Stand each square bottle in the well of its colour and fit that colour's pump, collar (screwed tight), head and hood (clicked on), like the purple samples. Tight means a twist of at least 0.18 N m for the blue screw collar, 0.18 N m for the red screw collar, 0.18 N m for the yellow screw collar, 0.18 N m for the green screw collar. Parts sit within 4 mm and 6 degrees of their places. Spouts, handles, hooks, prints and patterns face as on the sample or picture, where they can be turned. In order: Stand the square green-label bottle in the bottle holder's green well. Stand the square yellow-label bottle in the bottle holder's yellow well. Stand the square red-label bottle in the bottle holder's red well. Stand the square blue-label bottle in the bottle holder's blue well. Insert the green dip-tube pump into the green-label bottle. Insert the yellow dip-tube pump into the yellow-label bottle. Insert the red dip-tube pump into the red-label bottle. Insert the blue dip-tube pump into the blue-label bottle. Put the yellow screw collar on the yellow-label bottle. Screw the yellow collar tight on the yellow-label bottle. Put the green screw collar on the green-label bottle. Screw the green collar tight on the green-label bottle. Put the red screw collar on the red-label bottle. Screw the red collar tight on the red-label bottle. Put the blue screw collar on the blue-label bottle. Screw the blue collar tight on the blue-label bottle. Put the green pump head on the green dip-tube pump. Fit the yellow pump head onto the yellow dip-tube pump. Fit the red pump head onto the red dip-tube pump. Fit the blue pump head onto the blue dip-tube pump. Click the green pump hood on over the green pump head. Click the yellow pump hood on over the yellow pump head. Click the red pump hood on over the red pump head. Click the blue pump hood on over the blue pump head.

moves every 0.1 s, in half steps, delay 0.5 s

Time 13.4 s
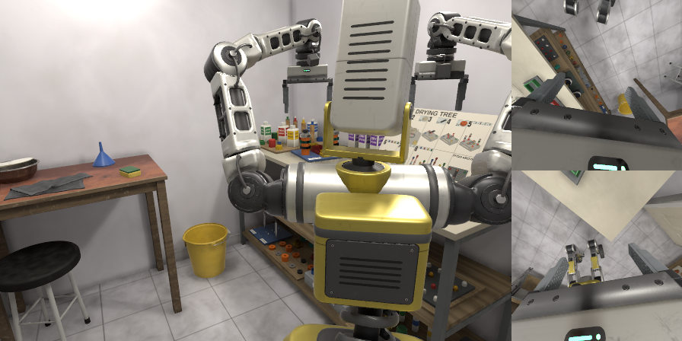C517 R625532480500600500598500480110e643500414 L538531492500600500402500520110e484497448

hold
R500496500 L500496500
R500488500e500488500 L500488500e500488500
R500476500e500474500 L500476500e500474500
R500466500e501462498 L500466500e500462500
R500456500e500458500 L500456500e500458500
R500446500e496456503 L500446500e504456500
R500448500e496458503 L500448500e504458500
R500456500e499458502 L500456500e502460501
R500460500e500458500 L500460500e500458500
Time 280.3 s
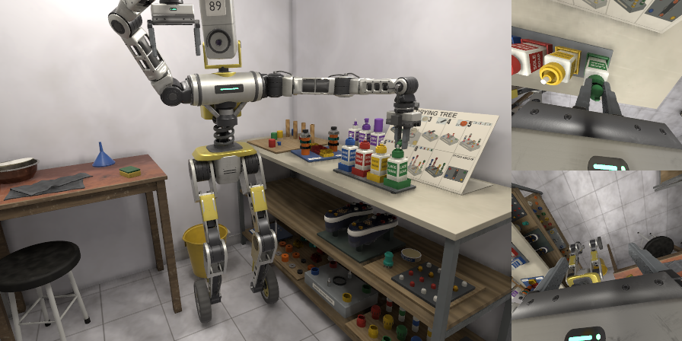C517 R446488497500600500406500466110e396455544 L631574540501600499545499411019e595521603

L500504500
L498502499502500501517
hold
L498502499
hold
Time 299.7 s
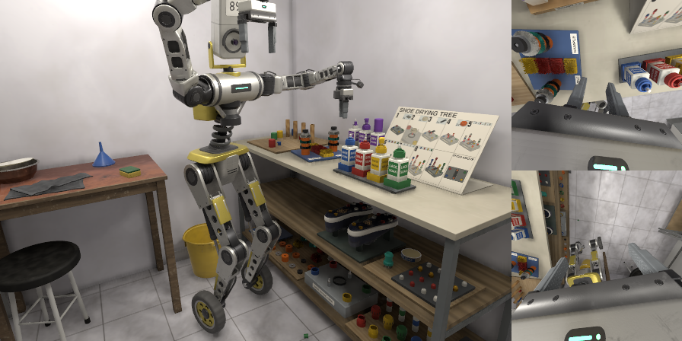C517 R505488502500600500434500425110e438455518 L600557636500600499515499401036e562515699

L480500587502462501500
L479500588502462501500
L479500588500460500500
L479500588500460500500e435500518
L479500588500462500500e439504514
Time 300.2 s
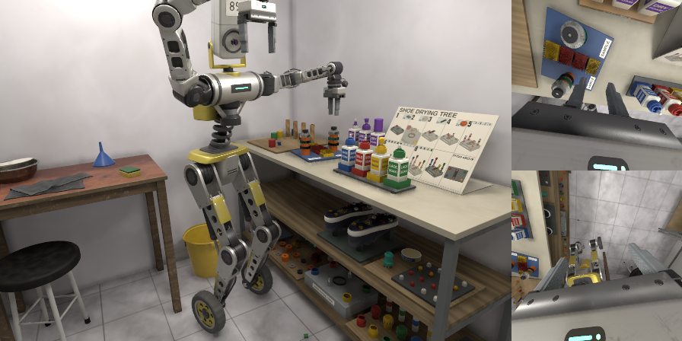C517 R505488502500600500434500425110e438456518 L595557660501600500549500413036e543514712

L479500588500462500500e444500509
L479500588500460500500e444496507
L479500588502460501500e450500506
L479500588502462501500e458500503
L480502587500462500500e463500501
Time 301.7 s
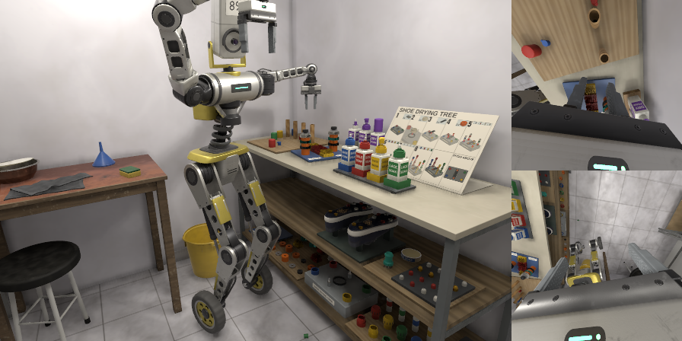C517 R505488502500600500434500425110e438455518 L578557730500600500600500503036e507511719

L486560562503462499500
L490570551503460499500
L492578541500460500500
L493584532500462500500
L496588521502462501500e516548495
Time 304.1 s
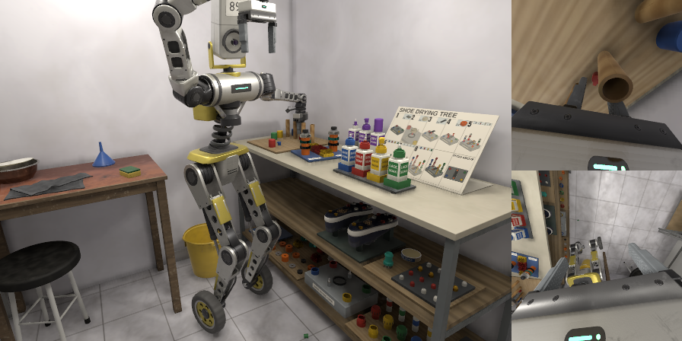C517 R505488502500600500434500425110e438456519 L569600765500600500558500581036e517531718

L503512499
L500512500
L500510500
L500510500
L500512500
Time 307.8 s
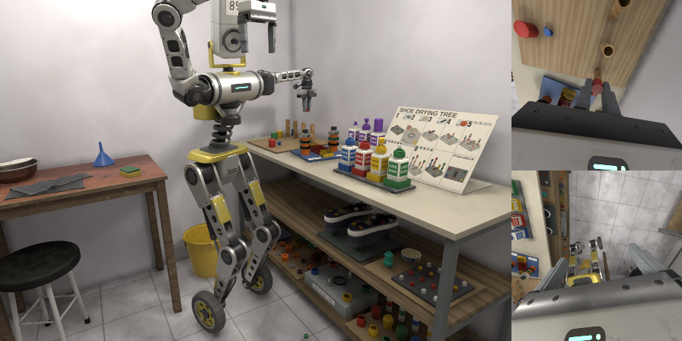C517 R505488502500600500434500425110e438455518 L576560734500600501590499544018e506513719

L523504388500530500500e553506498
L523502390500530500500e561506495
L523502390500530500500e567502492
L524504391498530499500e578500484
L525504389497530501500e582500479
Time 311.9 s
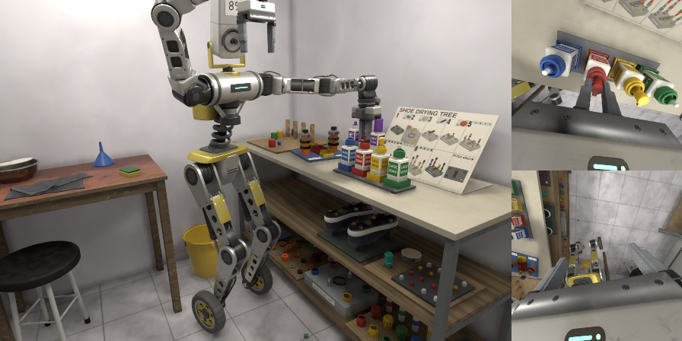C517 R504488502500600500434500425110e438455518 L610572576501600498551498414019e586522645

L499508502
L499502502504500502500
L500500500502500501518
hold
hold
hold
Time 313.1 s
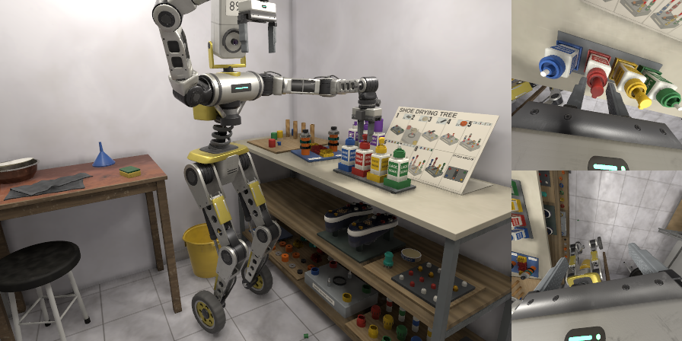C517 R505488502500600500434500425110e438455519 L610573576500600500551500414036e586523644

R500500500502596501500e501506494
R500498500500596500500
R498502499500594500500e499502497
R500500500500594500500e500504496
R500500500500596500500
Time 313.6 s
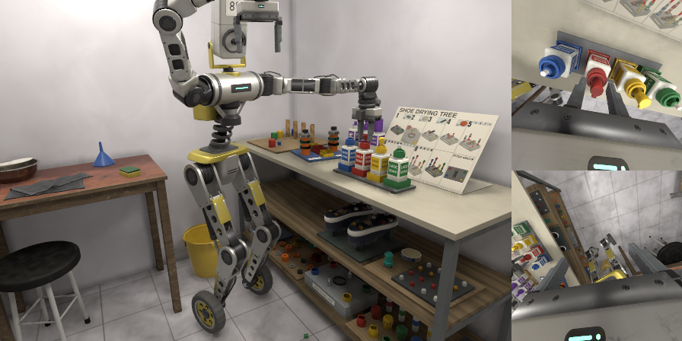C517 R505488502500600500403500477110e438458515 L610573576500600500551500414036e586522644

R500500500500590500500e499498502
R499500502500556500500
hold
hold
R502500501500500500500
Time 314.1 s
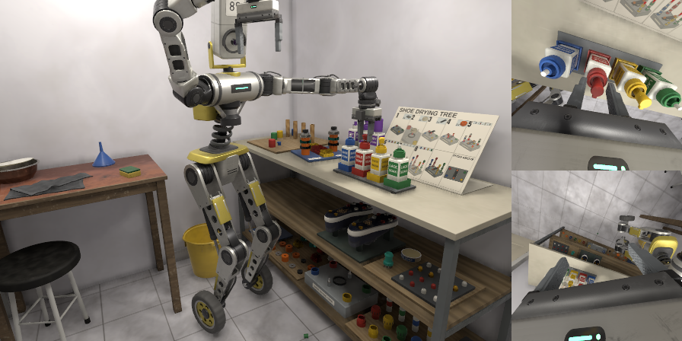C517 R505488502500600500420500560110e439459514 L610573576500600500551500414036e586522644

hold
hold
R500500500500544500500e499502497
R500500500500588500500e499502497
R498502499500608500500e499502497
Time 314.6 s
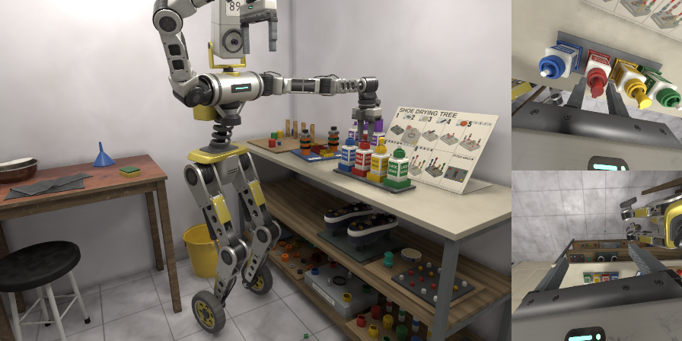C517 R505488502500600500437500578110e438459514 L610573576500600500551500414036e586522644

R500502500500610500500e499502497
R500500500500610500500
R500500500500610500500e500500500
R500500500500610500500
R501500498500610500500e499502497
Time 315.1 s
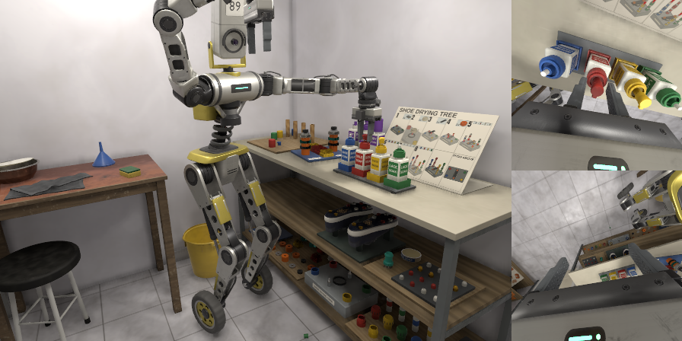C517 R505488502500600500473500596110e439459514 L610573576500600500551500414036e586522644

R500498500500610500500e500502496
R500500500500602500500
R500502500500564500500
R500500500500524500500
hold
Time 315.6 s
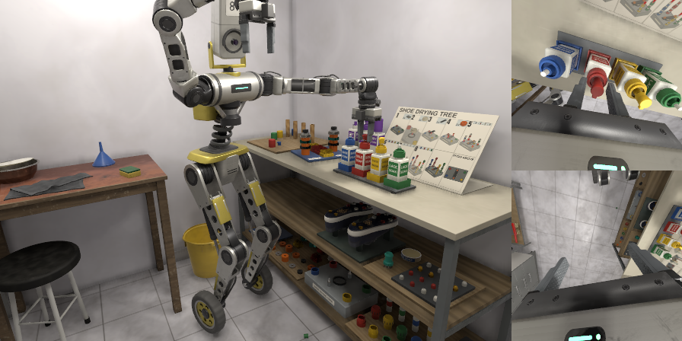C517 R505488502500600500574500567110e438458514 L610573576500600500551500414036e586522644

hold
L500480500
L500460500
L500442500
L500440500500500500510
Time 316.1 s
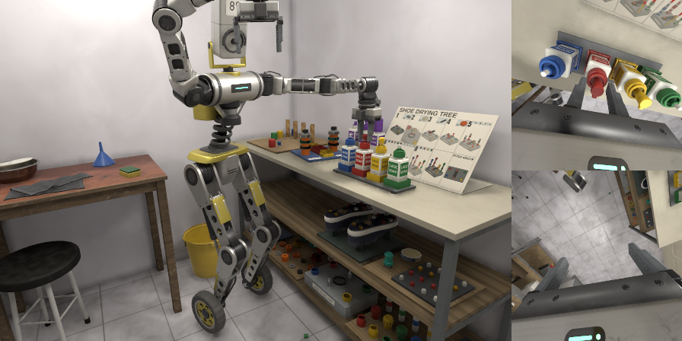C517 R505488502500600500597500524110e438458515 L610573576500600500551500414036e586522644

L500448500
L500464500
L500482500
hold
hold
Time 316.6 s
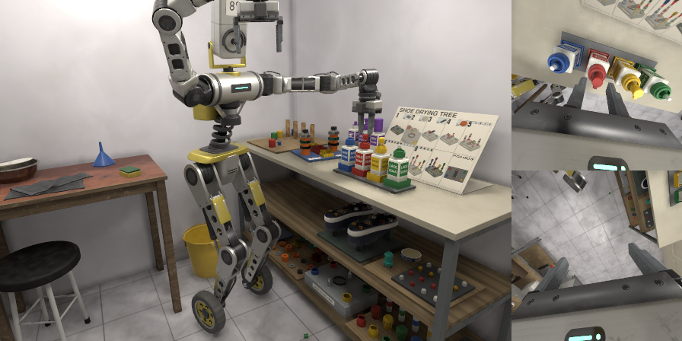C517 R505488502500600500597500524110e438458515 L610564576500600500551500414042e586519644

L500500500
B500500496
B500500487
B500500477
R498500499 L499500497 B500500468
B500500459
B500500451
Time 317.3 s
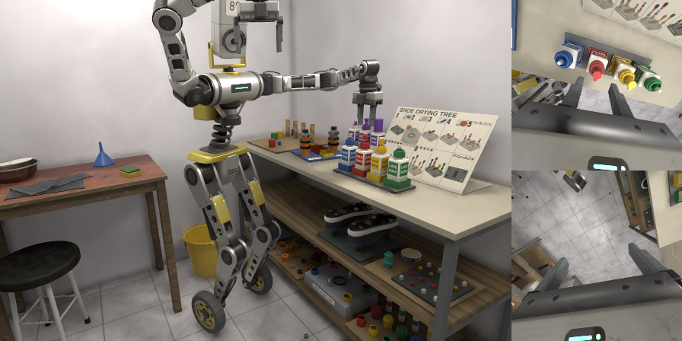C517 R505488502500600500597500524110e438458515 L610557576500600500551500414046e586515643

R498500499 B500500443
L498500499 B500500437
R497500501 B500500431
B500500426
B500500422
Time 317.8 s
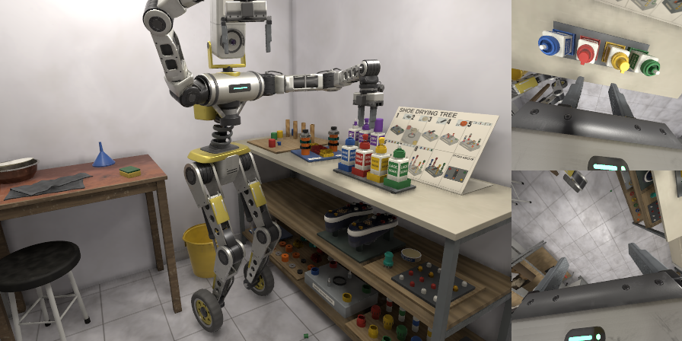C517 R492488498500600500599500513110e426458519 L605557560500600500541500409046e589515627

B500500419
L499500497 B500500418
R498500499 B500500417
B500500417
B500500419
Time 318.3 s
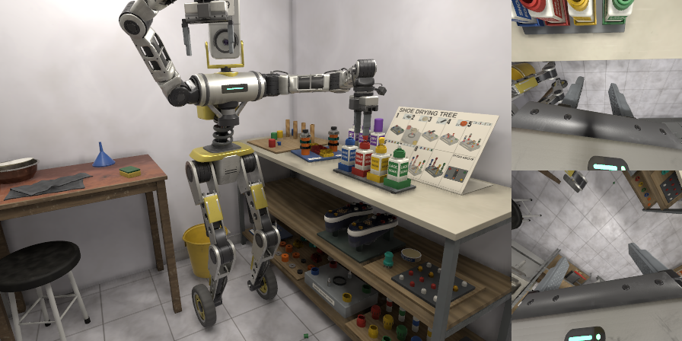C517 R463488495500600500599500488110e403458533 L588557527500600500517500401046e589515594

B500500422
R502500501 B500500426
L502500501 B500500431
B500500437
B500500443
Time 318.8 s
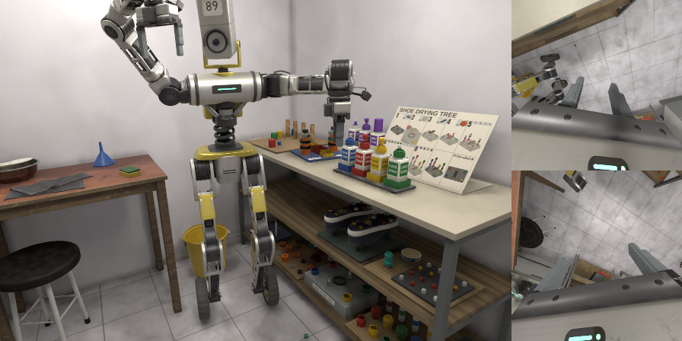C517 R428488501500600500591500459110e382458555 L556557494500600500486500401046e578515558

L502500501 B500500450
B500500459
R503500499 L502500501 B500500468
B500500477
L502500501 B500500486
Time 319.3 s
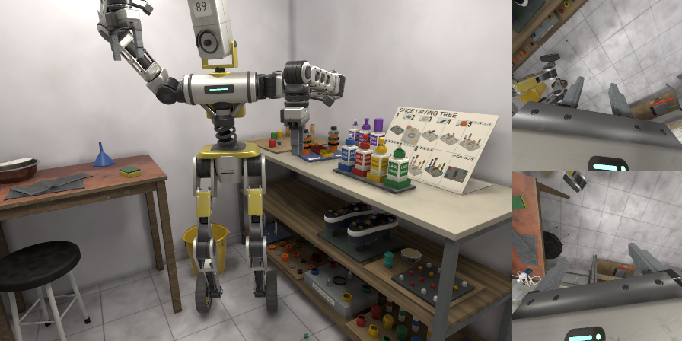C517 R403488513500600500579500438110e372458574 L526557476500600500464500407046e564515536

R501500498 L502500501 B502500495
B509500500
B521500501
B536500500
B548500499
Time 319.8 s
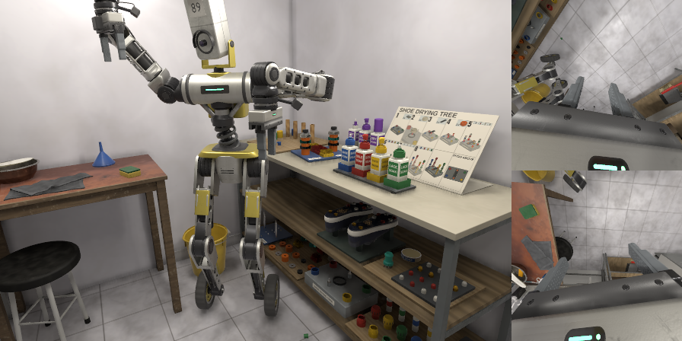C517 R390488524500600500569500427110e368458588 L506557468500600500450500413046e552515522

B556500499
L501502498 B561500500
B563500500
B561500500
B556500500
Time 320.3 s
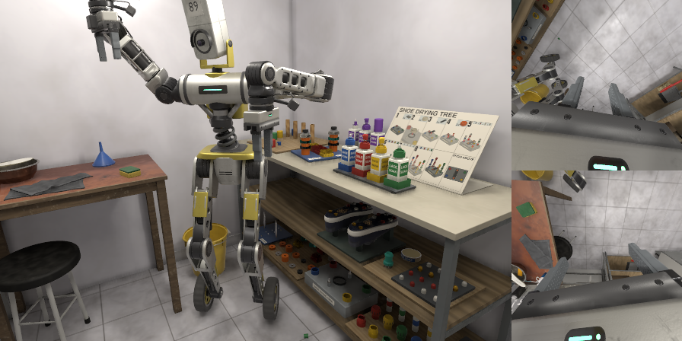C517 R387488514500600499569500427110e365458575 L503557458500600500450499413046e549515508

B548500500
B537500500
B524500500
B510500500
B501500507
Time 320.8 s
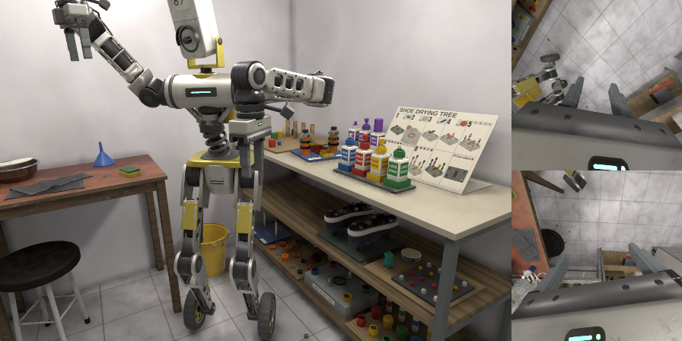C517 R380488481500600500568500427110e358458543 L496558426500600500450500414046e543516477

B499500521
B500500538
R503500495 L504502497 B500500552
R504500497 L504500500 B500500563
B500500569
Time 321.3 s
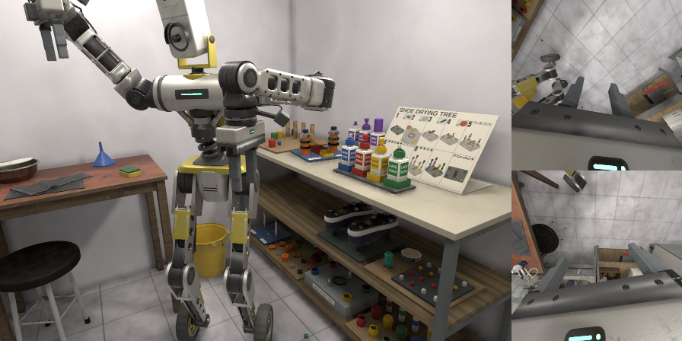C517 R377488467500600500569500427110e356458532 L493558412500600500450500414046e541516466

B501500571
B501500569
B500500563
R500500500 B500500553
B500500539
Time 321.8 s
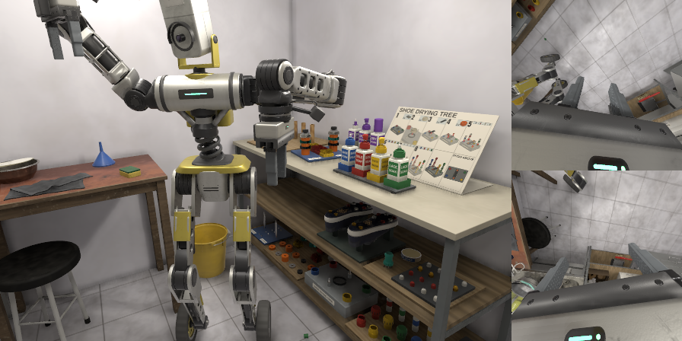C517 R394488456500600500580500440110e363458513 L518557422500600500466500406046e557515485

R498500499 L498500499 B500500523
hold
R495500502 L496500498
hold
hold
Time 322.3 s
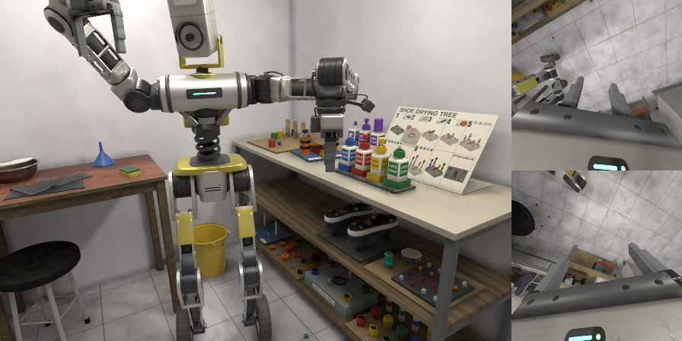C517 R419488445500600500592500460110e374458495 L547557440499600500488499401046e569515509

hold
hold
L498502499
L497506496499502502500
L496514494499506502500
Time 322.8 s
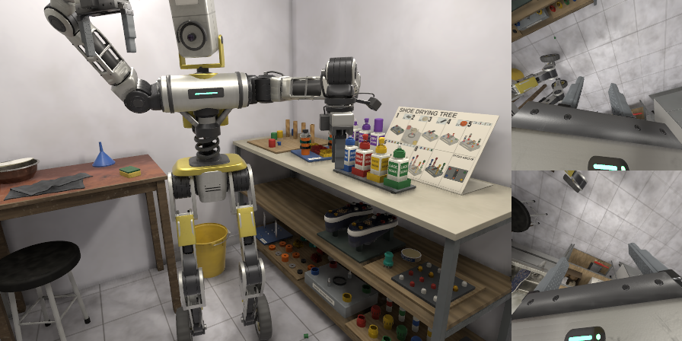C517 R421488444500600500593500462110e374458494 L549557442500600500490500400046e570516510

L493522492498510504500
L490532488495512504500e497524496
L487540486495514504500e494538495
L484548483495518506500e492540494
L482556482494520508500e492544498
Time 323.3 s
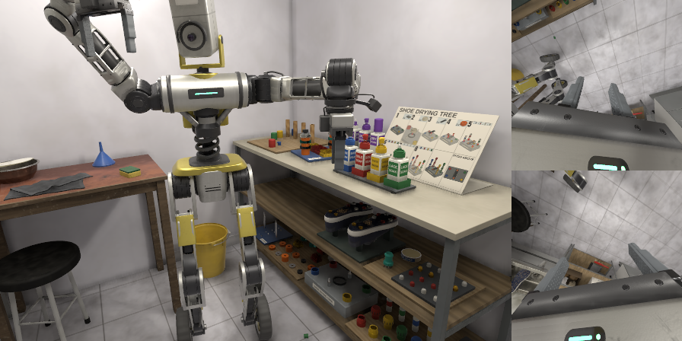C517 R421488444500600500593500462110e374458494 L549559441499600499488499401046e570516510

L481564484492522507500e491552500
L479572485491524509500e490554502
L478580486490524511500e488558505
L479586489490524511500e486562509
L479594494489526508500e484568514
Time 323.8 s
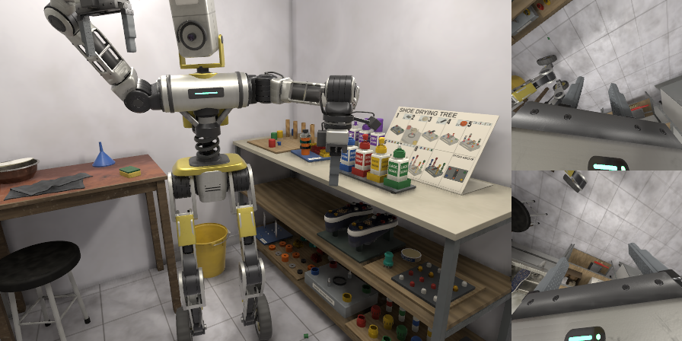C517 R421488444500600500593500462110e374458494 L545570437493600496474494404046e568525509

L480600499487526507500e481574519
L483606507486526509500e481576528
L486612515486524506500e478576534
L488616523487522504500e476574542
L492620534487522504500e474574547
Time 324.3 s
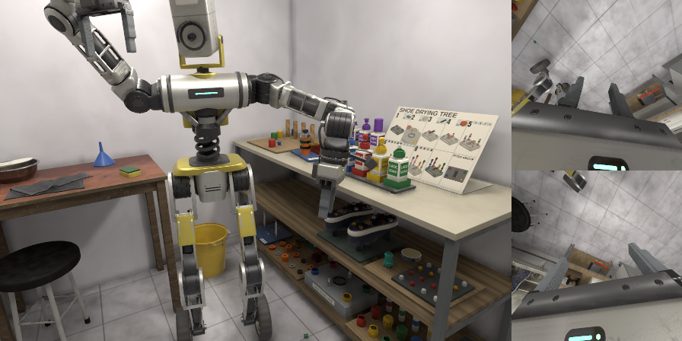C517 R421488444500600500593500462110e374458494 L540592434483598490454483413046e564541510

L497622546487522503500e472572555
L499624558487520498500e470568563
L505624570489518495500e469562569
L508624585492518494500e469558574
L512622599493518492500e467552577
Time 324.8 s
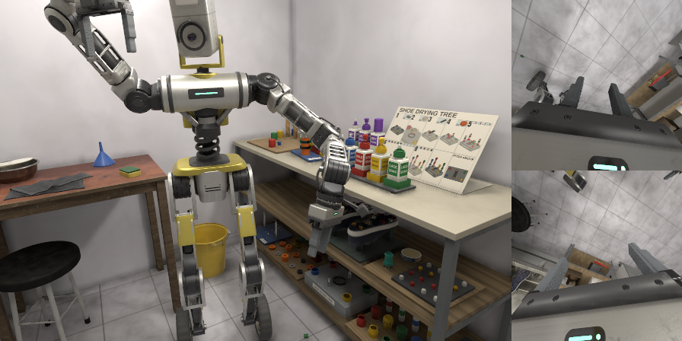C517 R421488444500600500593500462110e374458494 L536622439475595483438470428046e558561520

L516616609494518490500e467544582
L519610620497518487500e467536582
L519604629500516487500e467528582
L519594638503516486500e467520582
L521584643504518484500e468514580
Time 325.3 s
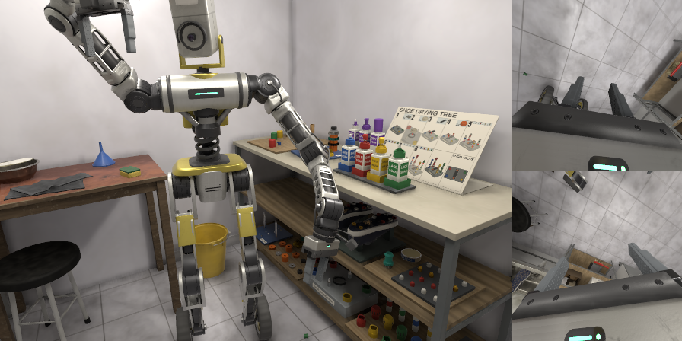C517 R421488444500600500593500462110e374458494 L537652456474594480426467441046e551575534

L520572645506518485500e469508578
L520562645507518486500e472504573
L519552642509516487500e472498567
L517540634509516487500e475494561
L515530624509516487500e478492556
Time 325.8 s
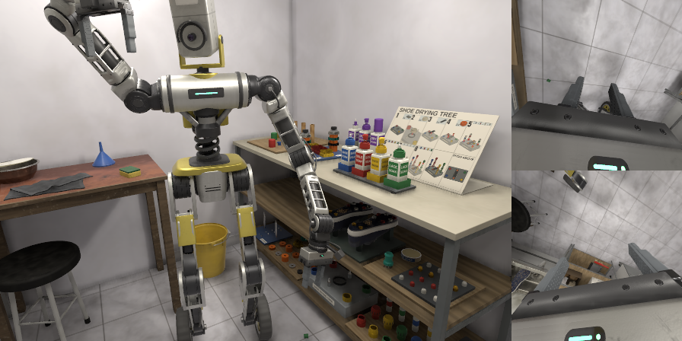C517 R421488444500600500593500462110e374458494 L543682494484597483413478456046e541584560

L515524616510514489500e481492551
L511518602509512491500e483492543
L508512585508510493500e484492535
L508506567507508495500e489492526
L506504550505506496500e493494519
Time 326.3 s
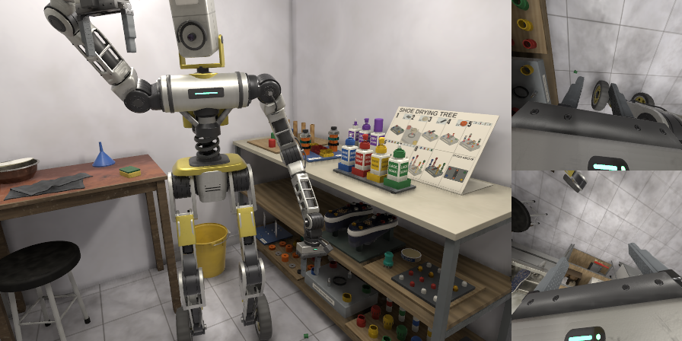C517 R421488444500600500593500462110e374458494 L547694531494600492405492469046e534584577

L504502531504504497500e495496511
L502502514
hold
L498500499500500500500
hold
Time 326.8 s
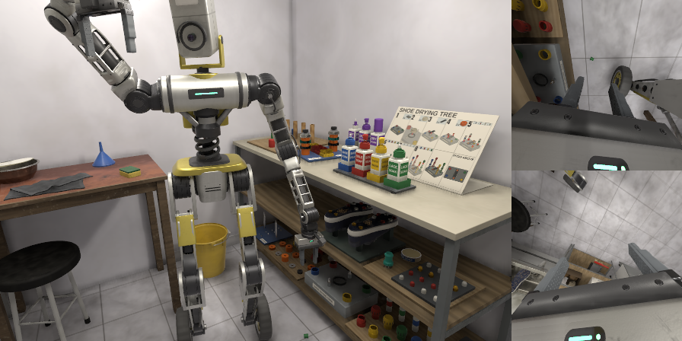C517 R421488444500600500593500462110e374458494 L549697552499600499403499477046e530581586

hold
R500502500 L500502500
R500506500e500506500 L500506500e500506500
R500514500e500514500 L500514500e501514503
R500520500e500522500 L500520500e501520503
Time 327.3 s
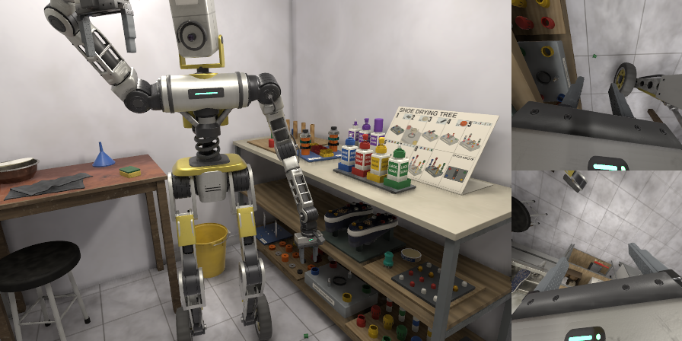C517 R421488444500600500593500462110e374458494 L550697554500600500402500478046e530581586

R500526500e500526500 L500526500e501526503
R500532500e500532500 L500532500e499532502
R500538500e500538500 L500540500e500538500
R500544500e498542499 L500544500e499542497
R500550500e496544500 L500550500e499546493
R500550500e496544500 L501550498e499546493
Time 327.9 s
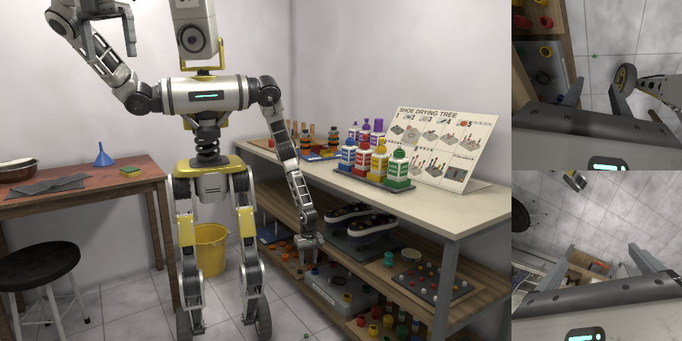C517 R421491444500600500593500462110e374462494 L549701554500600500402500478046e530585586

R500546500e498544499 L500546500e500544496
R500542500e500542500 L499542502e499540502
R500544500e500542500 L500542500e500542500
R500544500e500542500 L500544500e500542500
R500542500e500542500 L500544500e500542500
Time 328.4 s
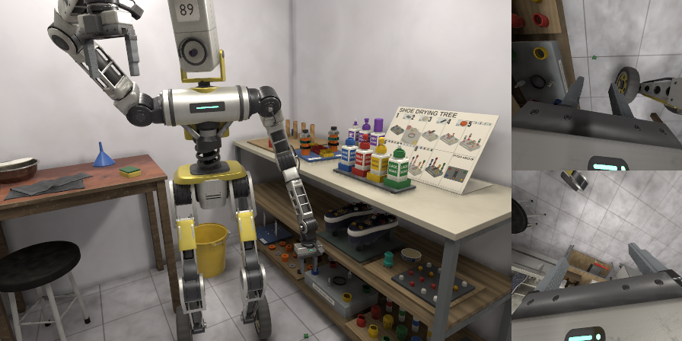C517 R421503444500600500593500462110e374473494 L549713554500600500402500478046e530597585

R500538500e502542501 L500540500e500540504
R500540500e500542500 L501540498e501542503
R500544500e500544500 L502542501e500542500
R500544500e500542500 L500542500e500542500
R500544500e500542500 L500544500e500542500
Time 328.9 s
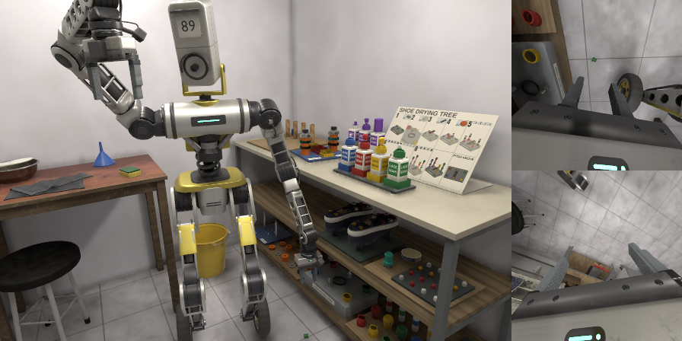C517 R421515444500600500593500462110e374485494 L549725554500600500402500478046e530608585

R500542500e500542500 L500542500e500542500
R500540500e500542500 L500540500e499542502
R500538500e500542500 L500540500e499540502
R500540500e500542500 L500540500e499540502
R500544500e500542500 L500544500e501542498
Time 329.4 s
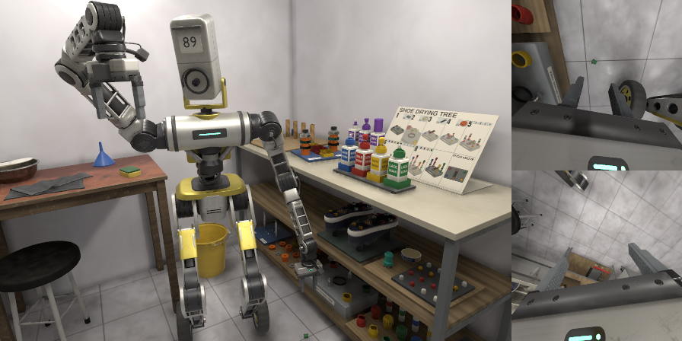C517 R421526444500600500593500462110e374496494 L549736554500600500402500478046e530620585

R500544500e500542500 L500544500e500542500
R500542500e500542500 L500542500e499542502
R500540500e500542500 L500540500e500540504
R500542500e500542500 L500544500e500542500
R500542500e500542500 L500542500e500542500
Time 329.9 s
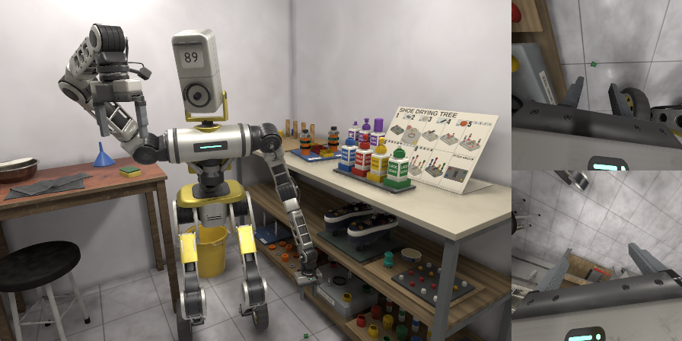C517 R421537444500600500593500462110e374507494 L550747554500600500402500478046e530631585

R500544500e500542500 L500542500e500542500
R500542500e500542500 L500542500e499542502
R500542500e500544500 L500544500e500542500
R500542500e500544500 L500544500e500542500
R500544500e500544500 L500544500e500542500
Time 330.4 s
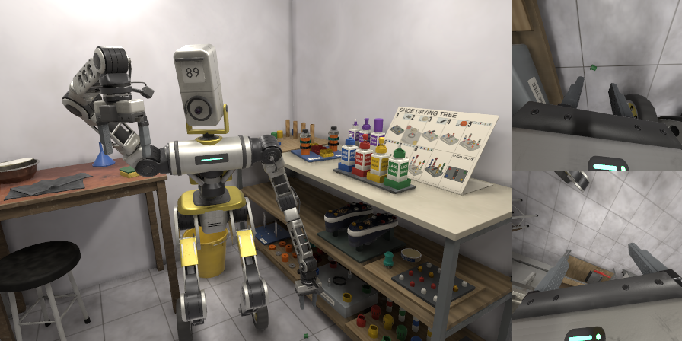C517 R421547444500600500593500462110e374516494 L550757554500600500402500478046e530640585

R500544500e500544500 L500542500e499542502
R500542500e500542500 L500540500e501542503
R500542500e500542500 L500542500e500542500
R500542500e500542500 L500544500e500542500
R500542500e500542500 L500542500e499542502
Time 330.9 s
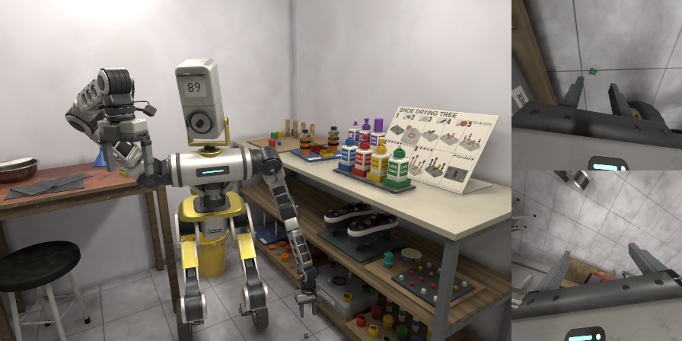C517 R421560444500600500593500462110e374530494 L549770554500600500402500478046e530654585

R500542500e500542500 L500542500e499542502
R500542500e500542500 L500542500e499542502
R500544500e500544500 L500544500e500544500
R500542500e500544500 L500542500e501542503
R500538500e502542501 L500538500e501540507
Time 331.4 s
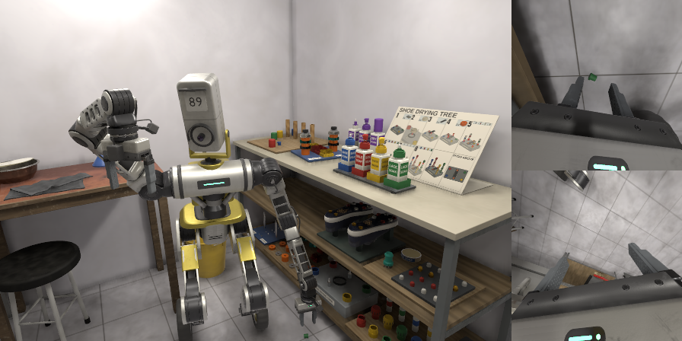C517 R421571444500600500593500462110e374542494 L549781554500600500402500478046e530665585

R500530500e506540501 L500530500e500536513
R500524500e504530500 L500524500e500528509
R500518500e502520501 L500518500e499518502
R500512500e500510500 L500512500e499510497
L500506500
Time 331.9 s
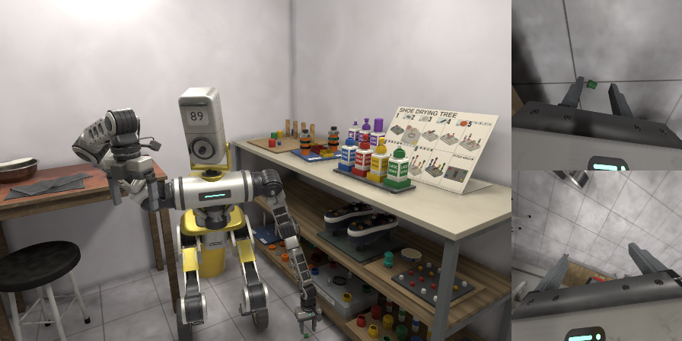C517 R421583444500600500593500462110e374553494 L549792554500600500402500478046e530677585

hold
hold
L499502502500502500500
L499506515500514500500
L498510530500526500500
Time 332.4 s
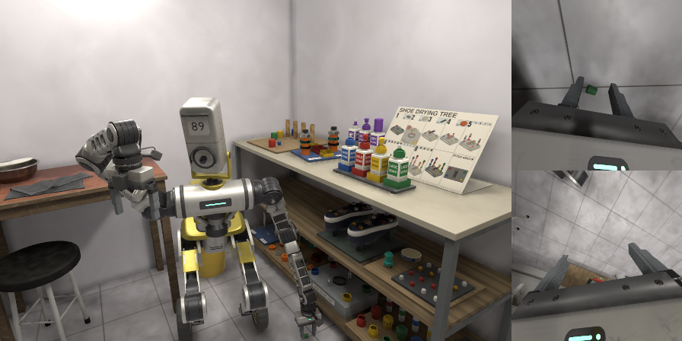C517 R421588444500600500593500462110e375558494 L550797554500600500402500478046e530681587

L499514538500530500500
L498518535498528499500
L497522523498520499500
L499524511500510500500
L500522500
L500518500
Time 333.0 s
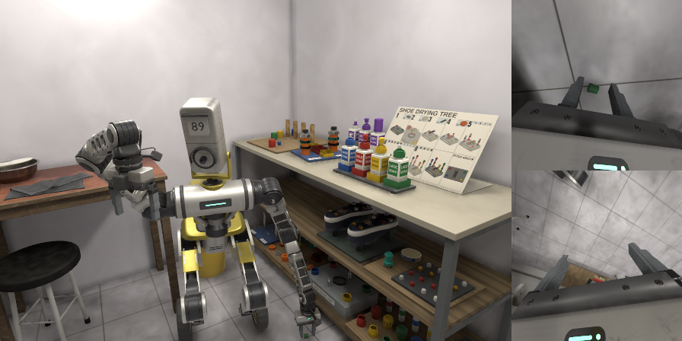C517 R421588444500600500593500462110e374558494 L549799558500600500400500490046e532680587

L500514500
L500510500
hold
L500502500
hold
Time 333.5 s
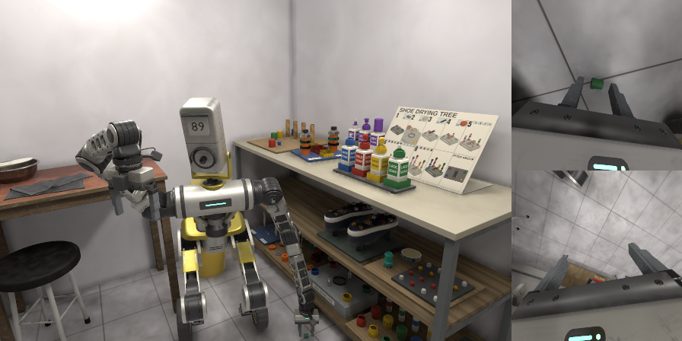C517 R421588444500600500593500462110e374558494 L549804562500600500400500503046e532682582

L500500500500500500469
hold
L500500500
hold
hold
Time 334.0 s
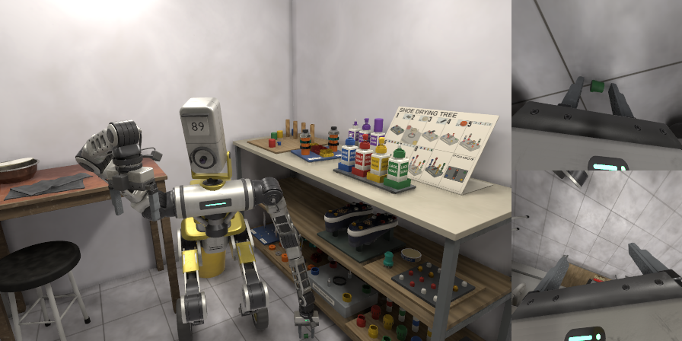C517 R421588444500600500593500462110e374558494 L549806562500600500400500502046e532683580

L500500500500500500492
hold
hold
R500498500 L500498500
R500494500 L500494500e497494501
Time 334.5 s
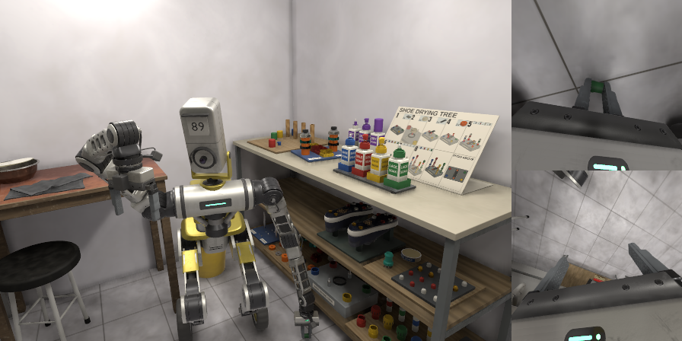C517 R421588444500600500593500462110e374558494 L549806562500600500400500502020e532683580

R500488500e500488500 L500488500e498488499
R500482500e500480500 L499482502e499480497
R500474500e500474500 L500474500e501474498
R500468500e500466500 L501468498e501466498
R500462500e500462500 L500462500e500462500
R500456500e500458500 L500456500e500456504
R500450500e503456499 L500450500e501452512
R500448500e504456500 L500448500e501452516
